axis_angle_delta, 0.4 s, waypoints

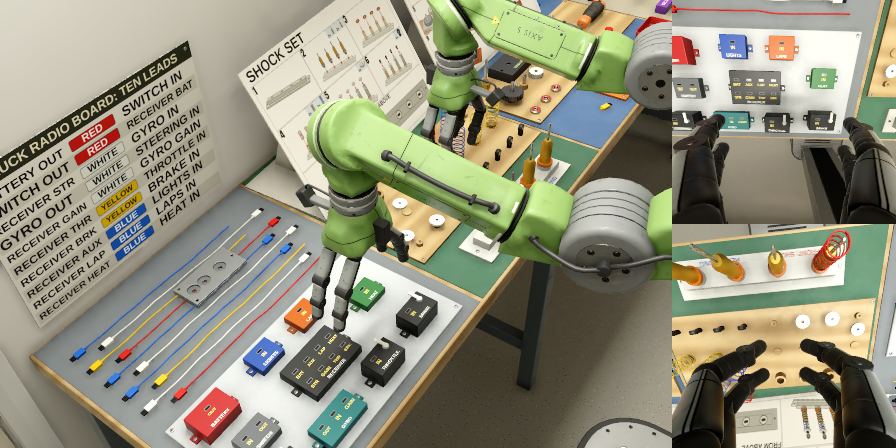R 553 -64 113, -1 0 -100, 7 100 0, 37, tips 19 -27 147, 18 26 147, -18 26 147, -18 -26 146. L 473 311 151, 0 0 -100, 0 -100 0, 126, tips 18 74 147, 18 -74 147, -18 -74 147, -18 74 147. Base. Camera 34 832 910, 49 -54 -69, -79 -61 -8

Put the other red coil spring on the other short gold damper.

right position: 10.6 -6.5 -3.2; rotation: 0.00 -0.03 1.00 29.6; gripper: 3.7; thumb: 0.0 0.0 0.0; index: 0.0 -0.1 0.0; middle: 0.0 0.0 0.0; ring: 0.0 0.0 0.0
left position: 0.0 0.0 0.0
